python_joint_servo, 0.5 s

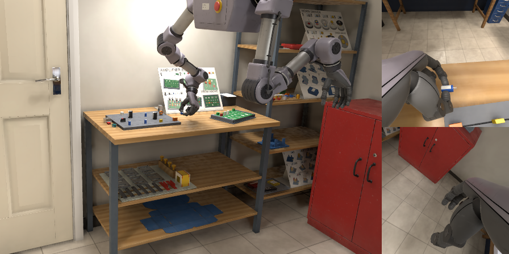R joints -15 3 140 0 -100 0, 313 -287 283, -21 -5 -98, 98 0 -21, 60, tips 15 9 125, 24 84 126, 5 84 125, -14 85 122, -36 84 110. L joints -25 44 82 73 -85 -80, 89 484 63, -56 11 -82, -19 95 25, 2, tips 15 -34 108, 22 -57 110, 5 -44 68, -12 -42 60, -27 -39 55. Torso joints 659. Base. Camera -896 -1263 564, 49 83 -27, 87 -50 6
right.servo_j([-0.261, 0.051, 2.443, -0.004, -1.746, 0.001])
right.gripper.move(0.060)
right.move_thumb(0.015, 0.009, 0.125)
right.move_index(0.024, 0.084, 0.126)
right.move_middle(0.005, 0.084, 0.125)
right.move_ring(-0.014, 0.085, 0.122)
right.move_little(-0.036, 0.084, 0.110)
left.servo_j([-0.440, 0.763, 1.425, 1.279, -1.486, -1.390])
left.gripper.move(0.002)
left.move_thumb(0.015, -0.034, 0.108)
left.move_index(0.022, -0.057, 0.110)
left.move_middle(0.005, -0.044, 0.068)
left.move_ring(-0.012, -0.042, 0.060)
left.move_little(-0.027, -0.039, 0.055)
torso.move(0.659)
base.move(0.000, 0.000, 0.000)

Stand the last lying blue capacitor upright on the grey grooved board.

right.servo_j([-0.260, 0.045, 2.442, -0.009, -1.745, -0.004])
right.move_ring(-0.015, 0.086, 0.122)
left.servo_j([-0.502, 0.684, 1.438, 0.917, -1.550, -0.734])
left.gripper.move(0.000)
left.move_thumb(0.016, -0.036, 0.107)
left.move_index(0.022, -0.054, 0.109)
left.move_ring(-0.011, -0.041, 0.059)
left.move_little(-0.027, -0.038, 0.054)
